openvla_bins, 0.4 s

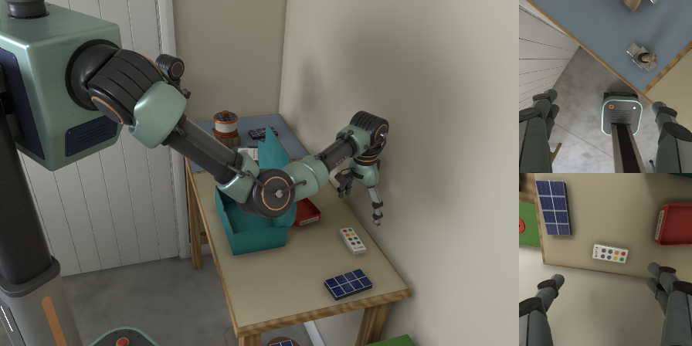R 267 86 1124, 6 81 59, -48 -49 73, 116, tips 0 -67 146, 12 66 147, -12 66 147. L -296 -144 1477, -4 83 56, 79 37 -49, 126, tips 0 75 145, 12 -74 147, -12 -74 147. Base. Camera 836, 4 -83 -56

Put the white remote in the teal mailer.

126 174 170 129 163 149 235 128 128 128 128 128 128 128 128 128 128 128 128 128 128 128 255 128 128 128 128 128 128 128 128 128 128 128 128
